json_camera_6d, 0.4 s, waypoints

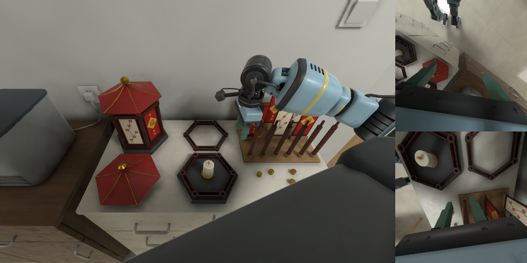R 148 -1 587, 0 70 71, -7 -71 70, 40. L -299 109 182, 0 70 71, -92 28 -27, 110. Base. Head -23 46. Camera 578, 0 -70 -72
{"right": {"position": [0.148, -0.001, 0.587], "rotation": [-0.997, 0.051, -0.053, -0.073, -0.712, 0.698], "gripper": 0.040}, "left": {"position": [-0.299, 0.109, 0.182], "rotation": [0.388, 0.658, -0.645, -0.922, 0.276, -0.272], "gripper": 0.110}, "base": [0.000, 0.000, 0.000], "head": [-0.396, 0.798]}

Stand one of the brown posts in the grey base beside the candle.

{"right": {"position": [0.178, -0.006, 0.591], "rotation": [-1.000, 0.001, -0.004, -0.003, -0.714, 0.700], "gripper": 0.040}, "left": {"position": [-0.299, 0.109, 0.182], "rotation": [0.388, 0.658, -0.645, -0.922, 0.276, -0.272], "gripper": 0.110}, "base": [0.000, 0.000, 0.000], "head": [-0.394, 0.797]}
